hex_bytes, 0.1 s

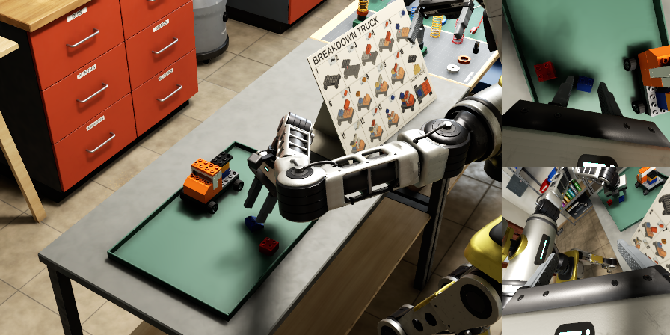R 411 819 1508, -38 48 -79, -71 40 58, 110. L 0 1098 1225, -40 89 -22, -48 0 88, 46. Base. Camera 1989, -1 62 78, 100 1 0

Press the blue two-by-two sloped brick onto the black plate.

8008008008008008000007CA7FF867800800800951800800800
